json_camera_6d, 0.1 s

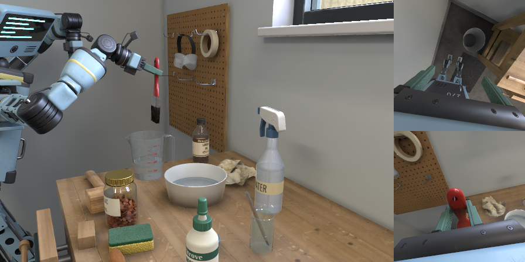R -148 -218 1235, 81 31 50, 45 22 -87, 32. L -564 -297 1558, 0 97 25, 59 20 -78, 110. Camera 480, 0 -97 -25
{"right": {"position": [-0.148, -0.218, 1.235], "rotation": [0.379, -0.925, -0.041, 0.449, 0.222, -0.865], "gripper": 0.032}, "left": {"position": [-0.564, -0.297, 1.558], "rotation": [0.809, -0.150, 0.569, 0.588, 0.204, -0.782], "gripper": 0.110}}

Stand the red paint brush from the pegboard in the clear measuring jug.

{"right": {"position": [-0.160, -0.205, 1.187], "rotation": [0.393, -0.919, -0.034, 0.449, 0.224, -0.865], "gripper": 0.000}, "left": {"position": [-0.564, -0.297, 1.558], "rotation": [0.809, -0.151, 0.569, 0.588, 0.204, -0.782], "gripper": 0.110}}
